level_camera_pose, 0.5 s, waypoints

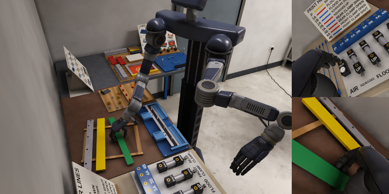R -171 992 905, 0 100 -1, -92 0 -39, 46, tips 15 17 125, 24 77 125, 6 77 125, -10 40 66, -21 39 60. L 395 741 535, 0 100 0, 91 0 41, 96, tips 15 12 123, 21 -106 124, 4 -106 125, -13 -107 122, -28 -104 102. Base. Camera 1014, -1 60 80, 100 1 0
R457748476500600499408500461046t500500500i500500500m500500500r500500500l500500500 L599685384500600500591500541096t500500500i500500500m500500500r500500500l500500500 B500500500

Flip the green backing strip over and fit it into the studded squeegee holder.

R457748476500600499408500461021t501509499i500494500m500494500
